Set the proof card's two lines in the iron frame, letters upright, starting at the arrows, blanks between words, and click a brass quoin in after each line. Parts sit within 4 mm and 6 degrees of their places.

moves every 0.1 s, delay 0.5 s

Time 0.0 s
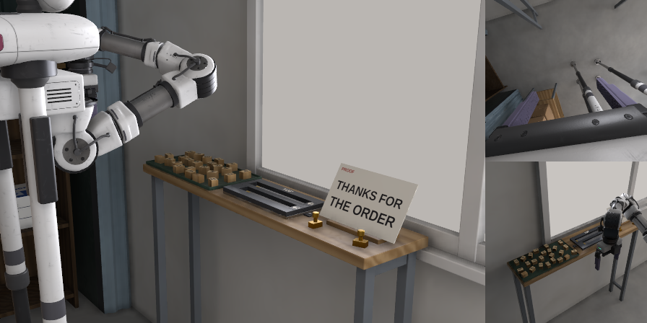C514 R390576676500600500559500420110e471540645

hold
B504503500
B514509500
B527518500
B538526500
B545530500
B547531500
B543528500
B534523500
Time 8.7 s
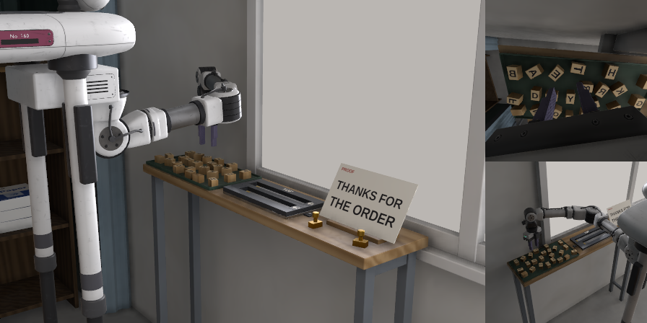C514 R473616773500600500573500432039e487566685

hold
hold
R491500500500499500503
R481500500
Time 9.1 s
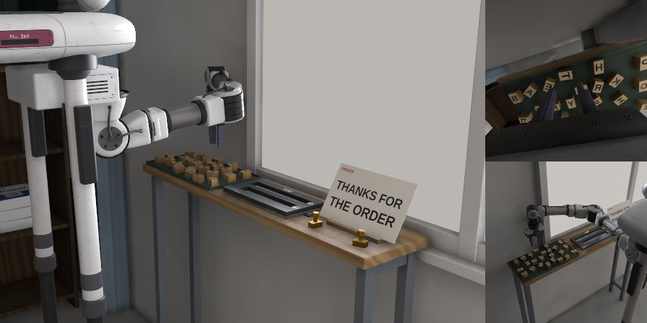C514 R478615772500600500552500415039e488565683

R469500500500499500500
R461501501500499500500e495499507
R457501501500498500500e493498510
R459500500e492497511
R469500500500499501500
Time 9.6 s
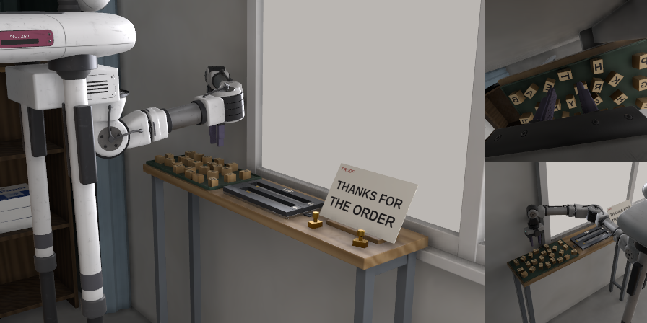C514 R476615772500600500553500415039e488565683

R480500500
R491500500
hold
hold
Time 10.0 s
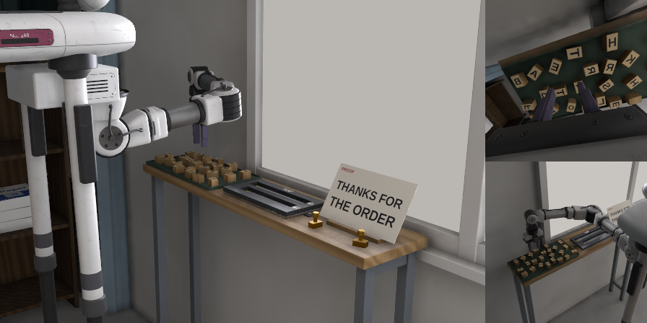C514 R459616772501600500554500416042e485565687

R509502501500500500497
R520503501
R531505501500501500500
R539505502e506501492
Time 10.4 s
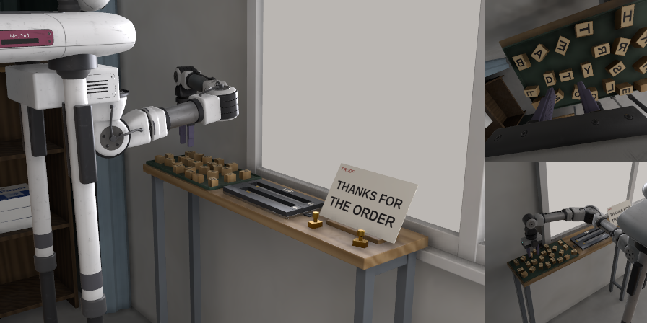C514 R452615772500600500555500416042e484565689

R543506502500502500500e505500494
R541505502
R532505501500501500500
R521503501
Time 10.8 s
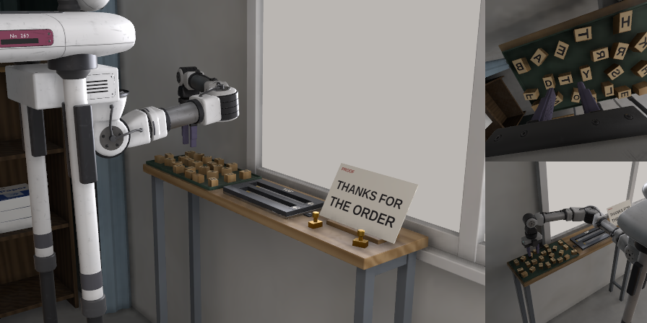C514 R459617773500600500554500416039e485566687

R509501501
hold
R500500500
hold
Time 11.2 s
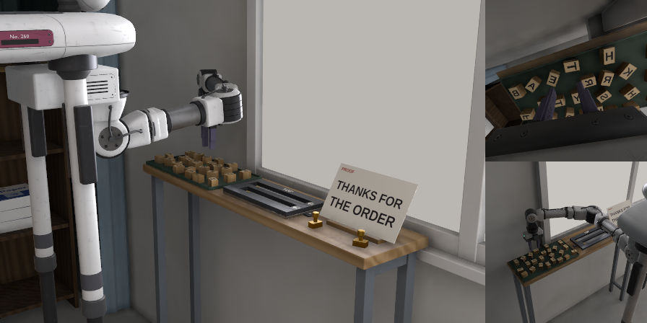C514 R475619773499600500553500415039e487567684

R500501500500501499500
R502505499500502499500
R504510499500502500500
R504515499
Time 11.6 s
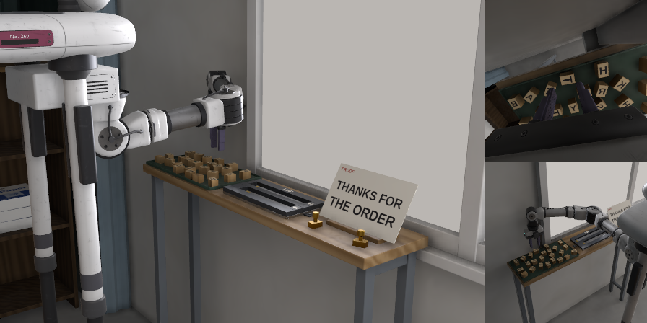C514 R478619773500600500553500415039e487567684

R501517500
R500517500
R500515500
R500510500e500501501
R500506500
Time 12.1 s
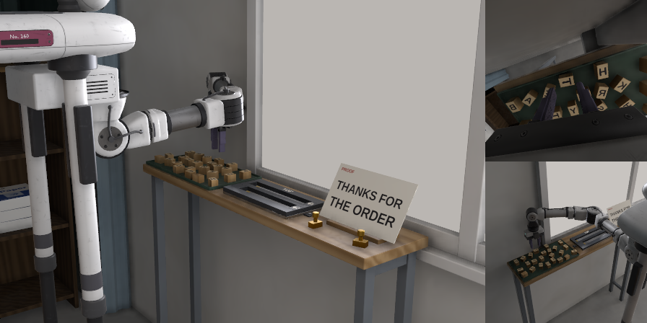C514 R479622773500600500551500414039e488569684

hold
hold
R500500500500500500460
hold
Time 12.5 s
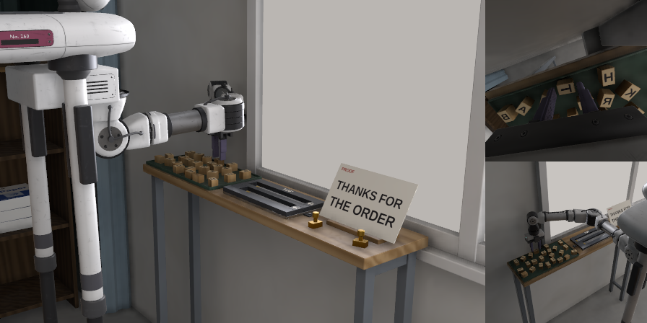C514 R479629773500600500551500414039e488572683

hold
hold
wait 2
R500499500
R500495500
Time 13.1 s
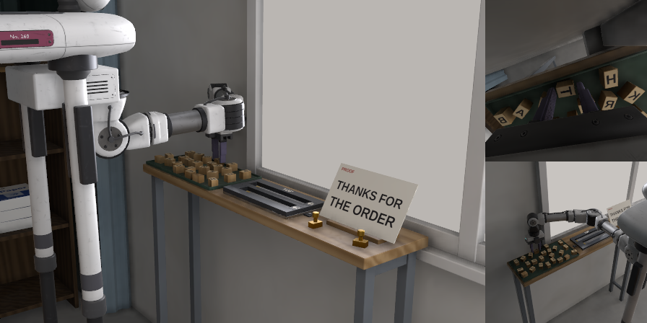C514 R479630773500600500551500414039e488572683

R500489500
R500482500
R500479500
R500486500
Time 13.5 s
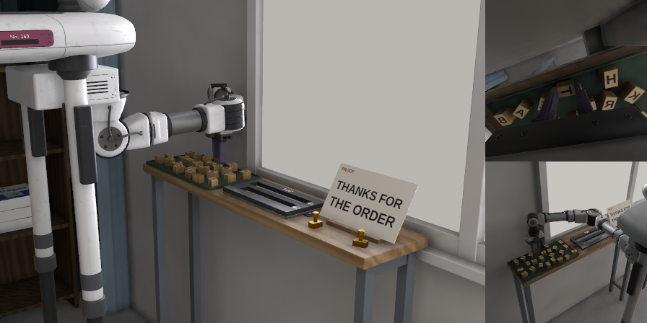C514 R479630773500600500551500414031e488572683

hold
hold
hold
R503488489500496500500
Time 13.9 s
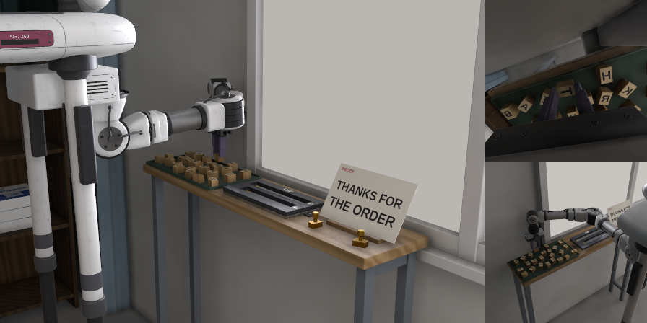C514 R479622773500600500551500414031e488569684

R508477475500491500500
R514475460500485500500e519485463
R518482451500481500500e521488454
R522491449499479500500
R526498450499479500500
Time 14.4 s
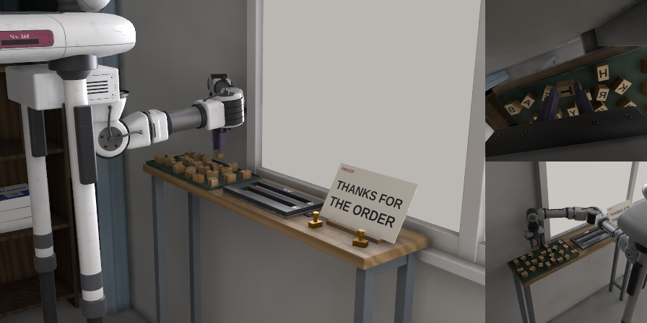C514 R479622772500600500551500414031e489568682

R528500452499479500500e514504451
R529501452499479500500e511504451
R529500453500479500500e508504451
R529500453500479500500e505505453
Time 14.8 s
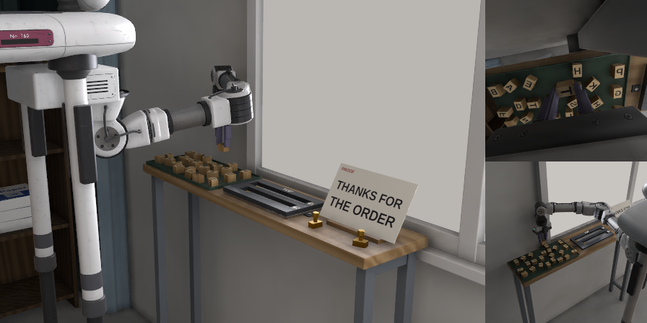C514 R486612755501600501570500428031e497564664

R529500453499479500500e502505456
R529500453499479500500e499503455
R529500453499479500500e497503456
R528500453499479500500e495504457
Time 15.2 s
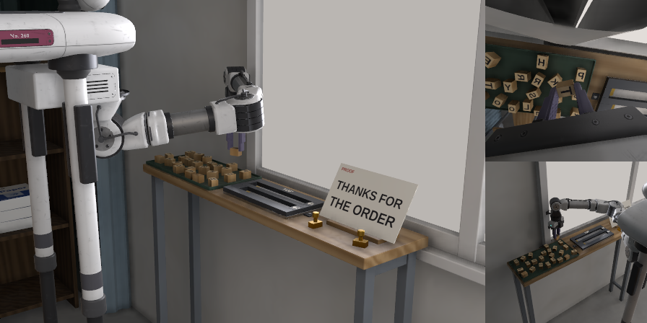C514 R497612734500600500588500453031e502566643

R528500453500479500500e493504459
R529501453500478500500
R529500453500478500500
R528500453499479500500e488493465
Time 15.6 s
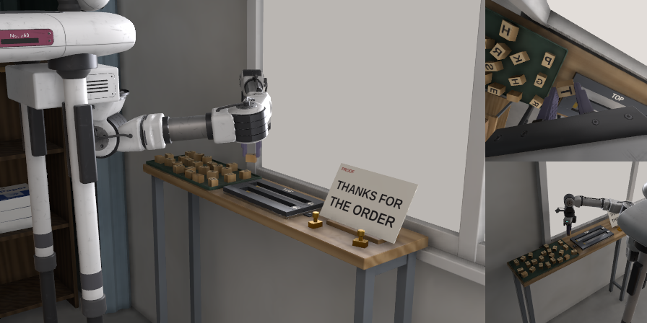C514 R509612714500600500598500483031e502568623

R528500453499479499500e486485466
R528500454500479499500e486491469
R527503456500480500500e488502474
R525506460500482500500e490506479
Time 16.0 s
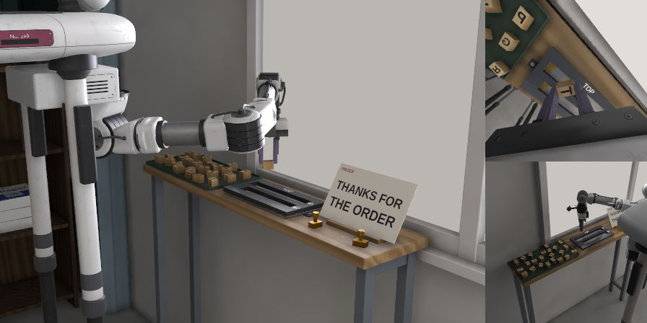C514 R522612691500600501598500518031e498571606

R519507470499486500500e493505486
R512506480499490500500
R506504490
R502502497500499499500
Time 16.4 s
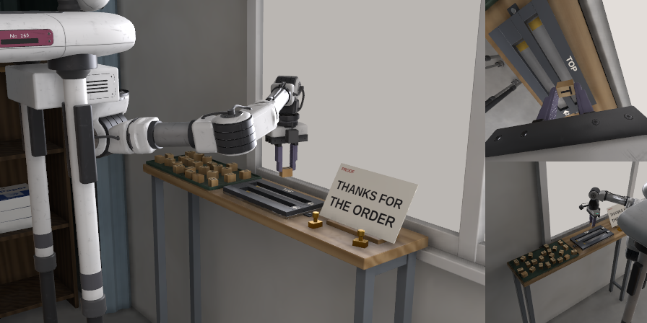C514 R533613674500600500590500544031e492568593

hold
hold
R502513500
R505525499
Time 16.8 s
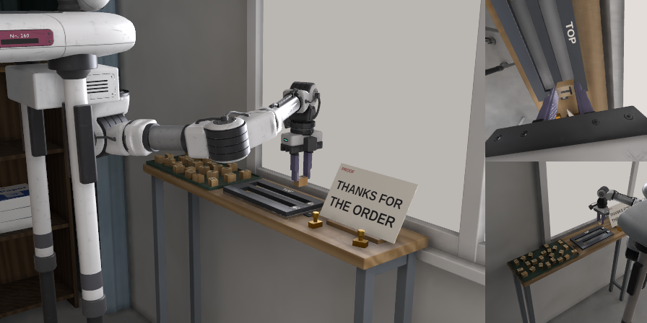C514 R540615662499600500580501559031e490570589

R504524500
R502514500
R500509500
R500509499e500502500
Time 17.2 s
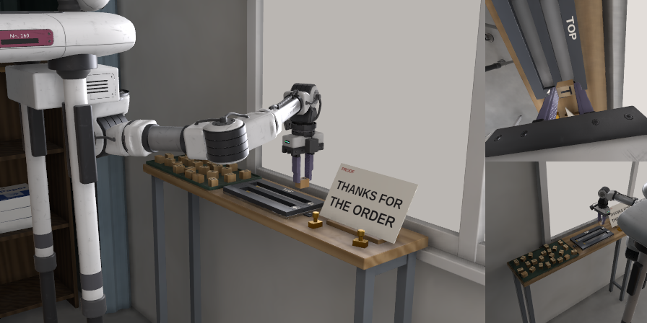C514 R540616662501600500580500559031e490571589

R501510499e500502499
R502509498e499502498
R501507498
R501505499
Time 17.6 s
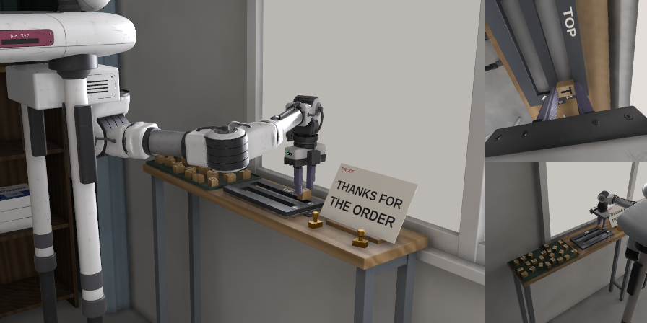C514 R541625662500600500580500560031e490575589

R500503500
hold
hold
R500501500500500500511
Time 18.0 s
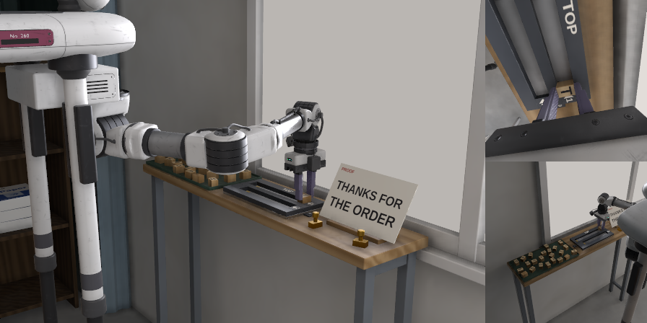C514 R542628661500600500580500559031e490576588

hold
hold
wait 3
R500496500
R500490500
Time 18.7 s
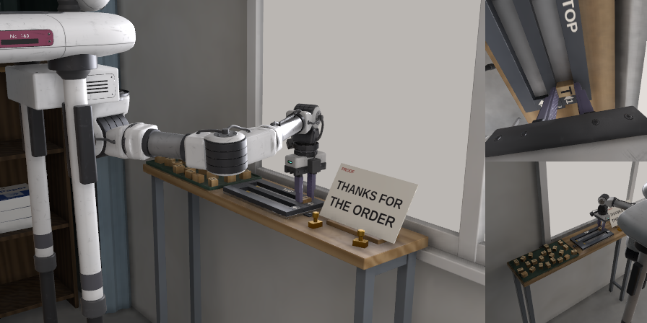C514 R542629661500600500580500559035e490576588

R496486504500502500500
R489486512500505500500
R480489522500508500500
R471492531500512500500e506494511
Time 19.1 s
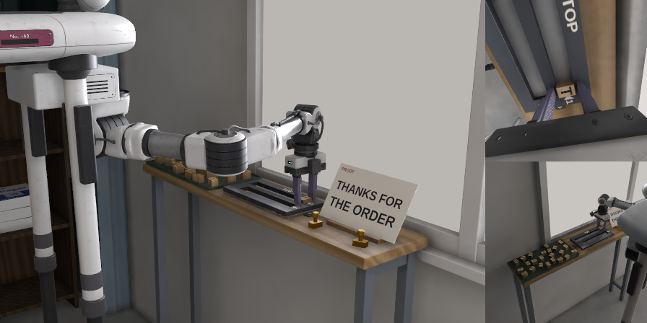C514 R542628661500600500580500559042e490576588

R465495536500515501500e508495515
R464498537500516501500e509496518
R464500538500515500500e510497522
R464501538500515500500e510497523
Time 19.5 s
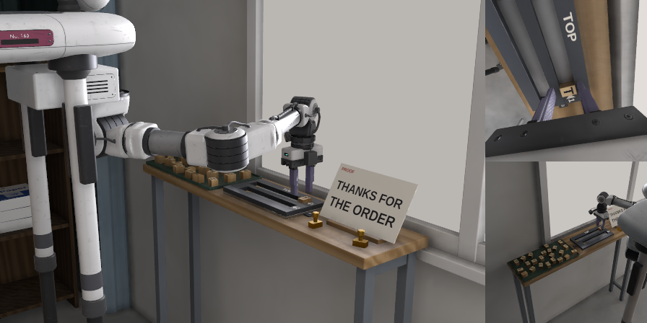C514 R537623666501600500584500554042e491574590

R464500538501515501500
R464500538501516501500
R464500538500516500500
R464500538500515500500e509494534
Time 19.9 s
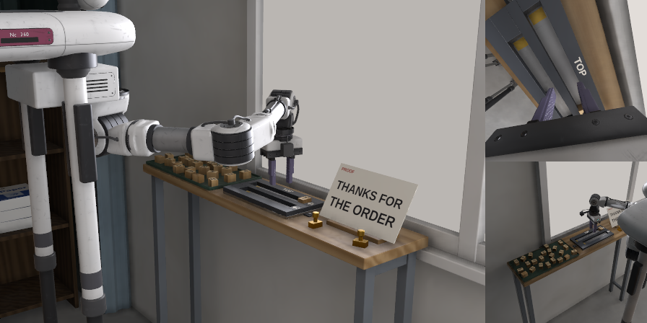C514 R522622682500600499594500534042e495572597

R464500538500515500500
R464500537500516500500
R464500537501516501500
R464500538501515501500e503496541
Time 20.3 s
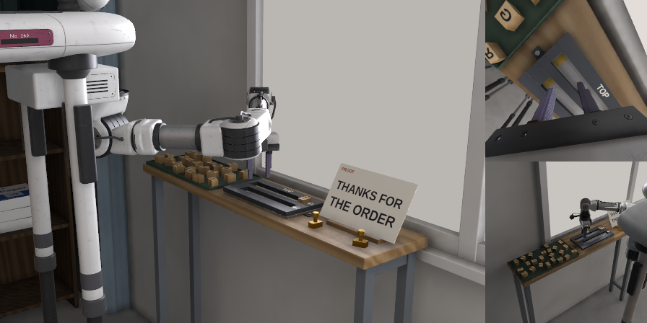C514 R507622698500600500599500512042e499572609

R465500537500515500500
R467501534500514500500
R473502528500512500500
R481502520501508500500
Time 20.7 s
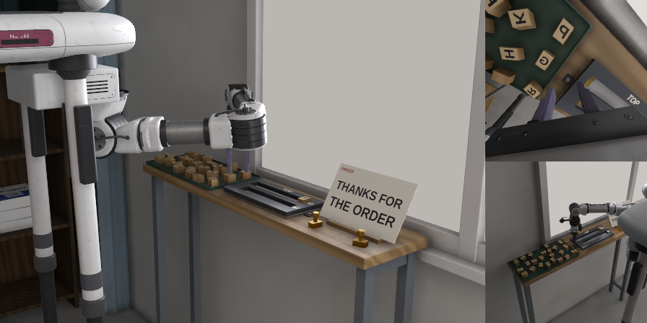C514 R492622714500600500599500489042e502570626

R489502512501505500500
hold
R499500501
hold
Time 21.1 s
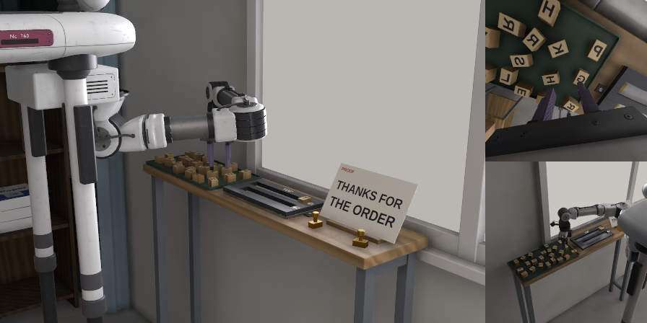C514 R477622730501600499595499468042e502569643

hold
R500507499e500499499
R499513499500499500500
R500514500
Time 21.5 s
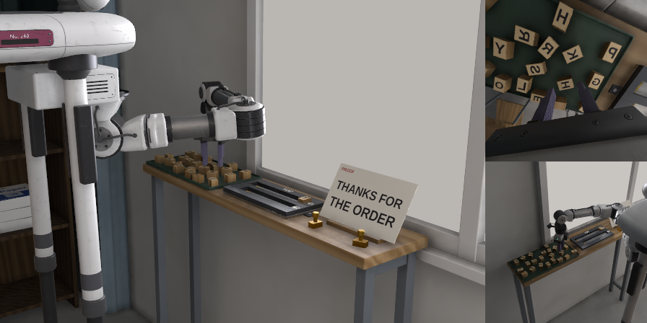C514 R475623732500600500594500465042e502569646

R500512500
R500509500
R500505500
R500502500
R500501500
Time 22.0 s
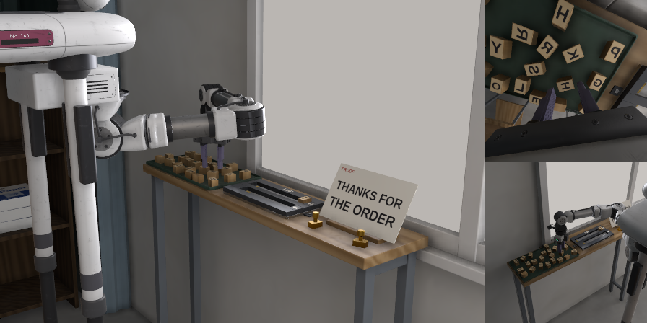C514 R475626732500600500594500466042e502570646

R500500500500500500460
R500500500500500500460
R500500500500500500460
R500500500500500500465
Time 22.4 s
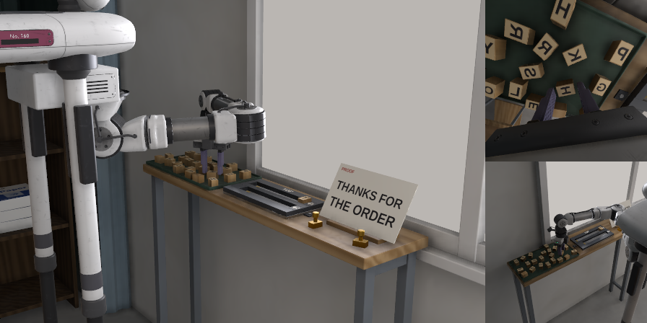C514 R475629732500600500594500466042e502572646

hold
hold
R500499500
R500495500
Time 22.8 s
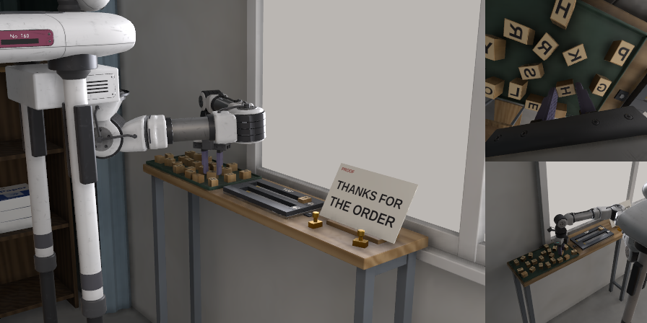C514 R475630732500600500594500466031e502572646

R500489500
R500482500
R500479500
R500486500
R500495500
hold
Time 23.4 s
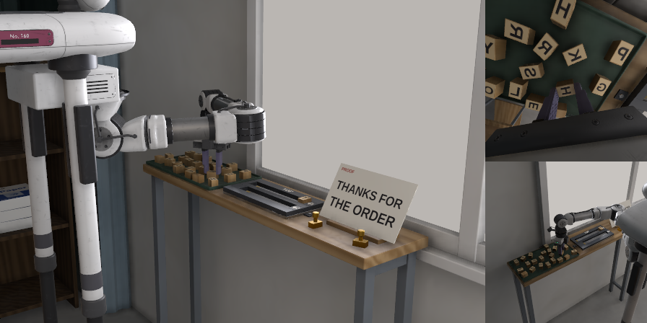C514 R475628732500600500594500466031e502571646

hold
R507497493500507500500e501495490
R515494484500515500500e502494479
R525494475500524501500e502495469
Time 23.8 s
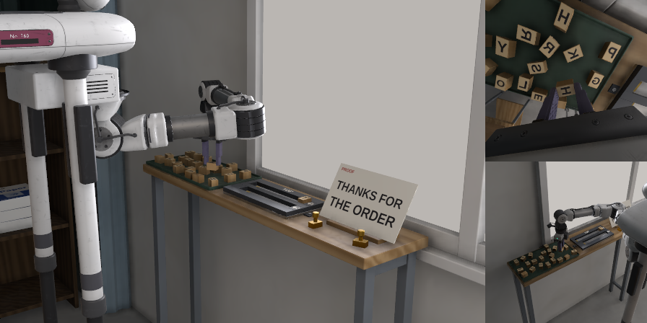C514 R475622732500600500594500466031e502568646

R531496469500530501500e501497463
R534498466500533500500e499496459
R533499465499533500500
R534500465499533500500
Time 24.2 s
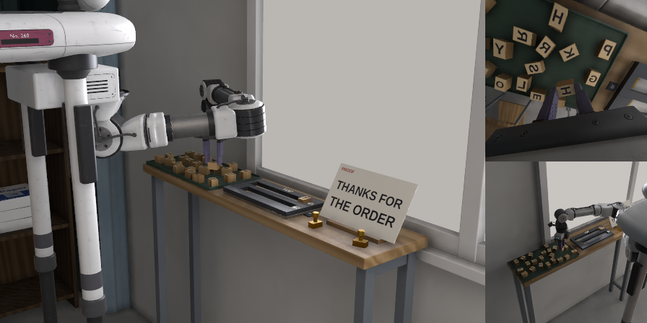C514 R478620729500600500590500456031e502567642

R535499465500533500500
R535500465500533500500e493497463
R534500465500533500500
R534500465500533499500
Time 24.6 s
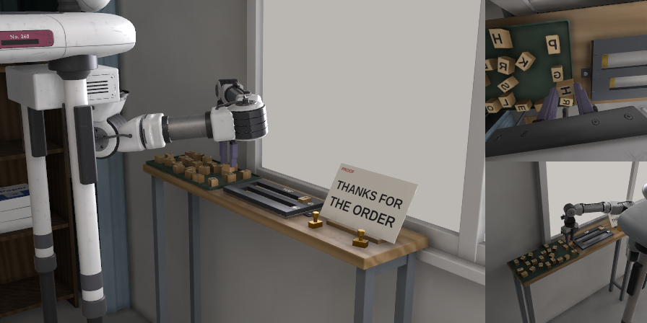C514 R492619715500600500561500420031e502566626

R534500465500533500500
R534500466499533500500e491496476
R533500466499533500500e490495476
R533500466500533500500e490496478
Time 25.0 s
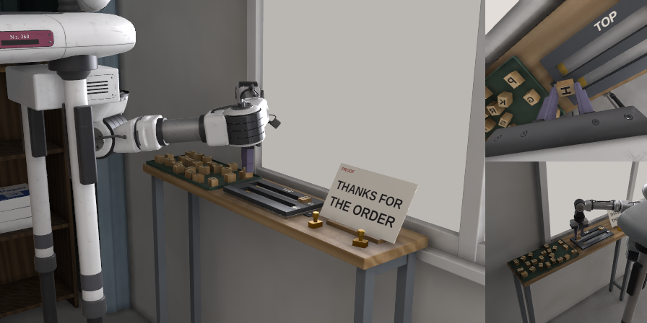C514 R506619700499600500516500401031e499565610

R534501466500533500500
R532503468500531499500
R529506471500528499500
R522507477500522500500
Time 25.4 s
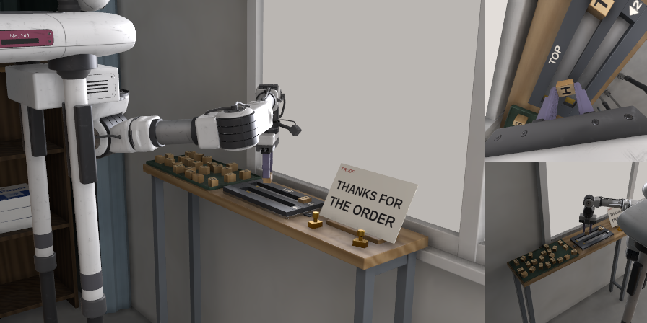C514 R520619685500600500467500406031e495565599

R515506485500515500500e498500496
R507504493
R502501498
R500500500500500500500
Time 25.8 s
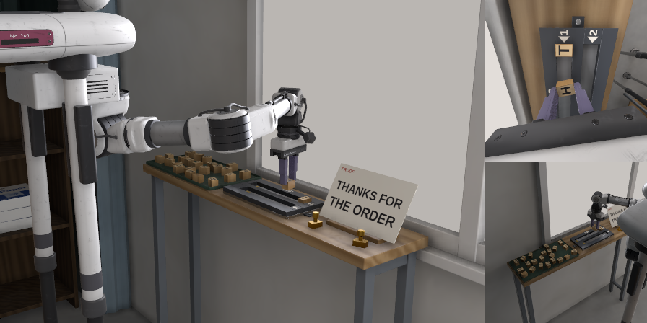C514 R534621671500600500428500430031e491565592

hold
hold
R500504500
R500508500
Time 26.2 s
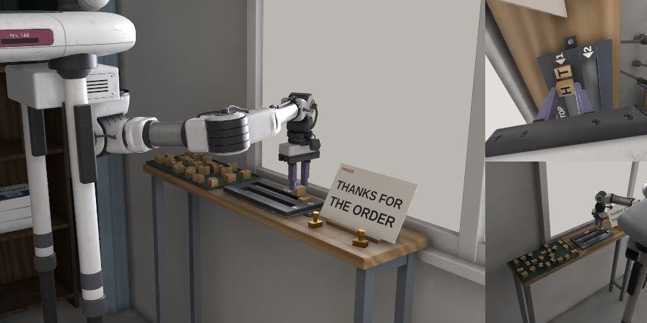C514 R538622666500600500420500441031e490566590

R500510500
R500510499
R500509499
R501509498
R501507499
R501505499
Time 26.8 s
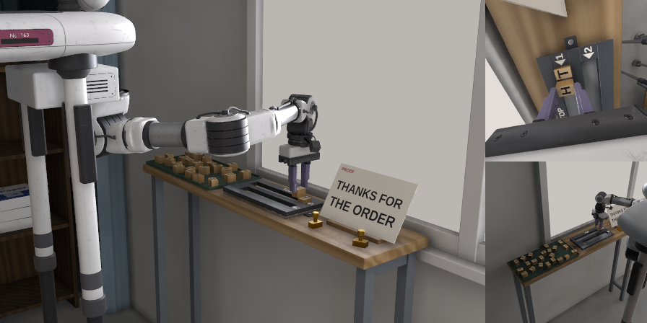C514 R538625666500600500420500441031e491567590

hold
R500502500
hold
hold
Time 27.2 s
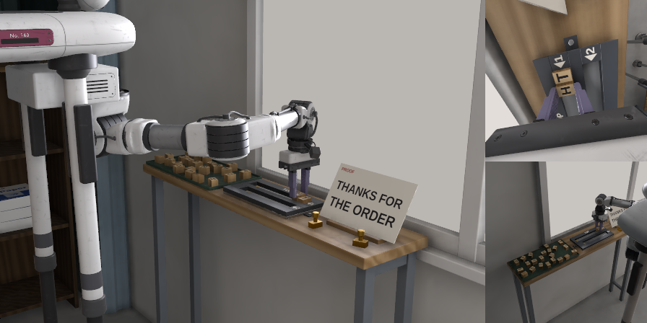C514 R538628666500600500420500441031e491569590

R500502500500500500511
hold
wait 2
R500500500
hold
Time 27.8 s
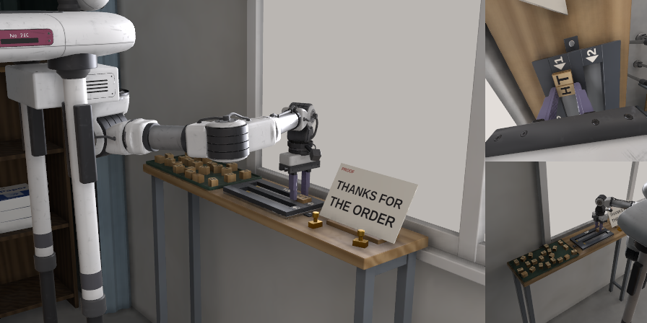C514 R538629666500600500420500441031e491569590

R500496500
R500490500
R497486505500497500500e500490502
R491486514500493500500
R483488526500487500500
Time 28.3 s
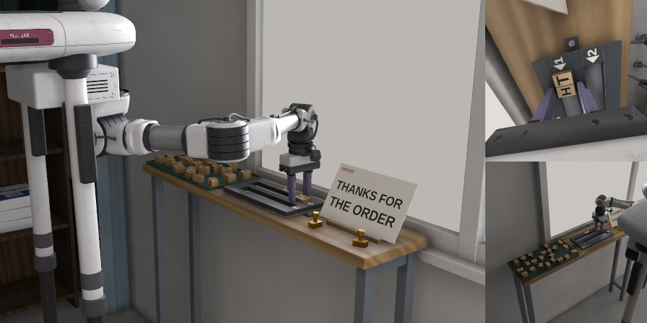C514 R538629666500600500420500441042e491570590

R476491537500482500500
R473495544500479500500e512497526
R471498546500477500500e513497531
R471500546500477500500e512498532
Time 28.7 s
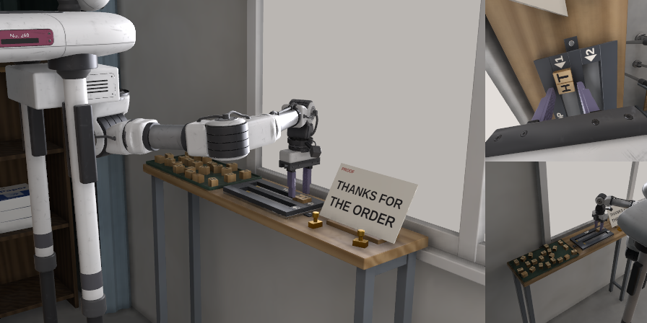C514 R536624668500600500422500437042e491567591

R471500546500478500500e512500536
R471500545500478500500e510499536
R471500545500477500500
R471500545500477500500
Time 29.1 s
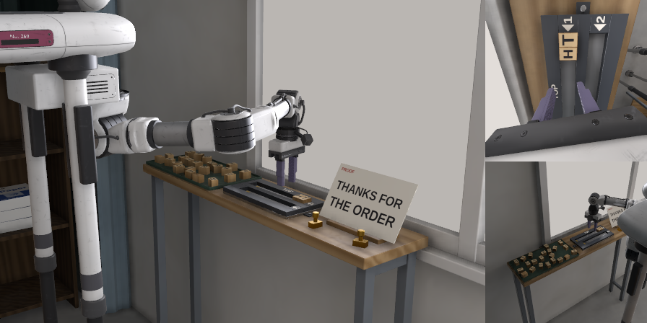C514 R526622686500600500444500417042e496565601

R471500546500478500500
R471500546500478500500e504501543
R471500546501477500500e501498545
R471500545501477500500e499500544
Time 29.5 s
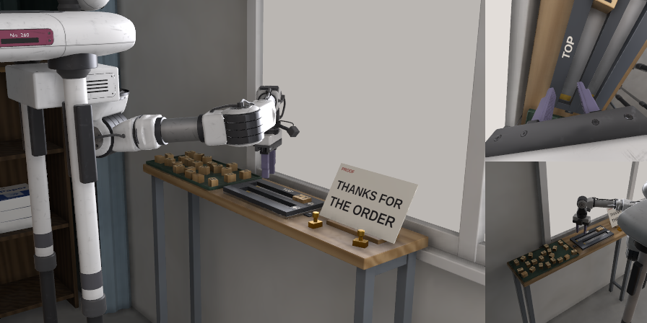C514 R515622703500600500471500404042e500565617

R471501545500478500500e496501546
R471500546500478500500e493500548
R470500546500478500500e491503546
R471499546501478500500e488502547
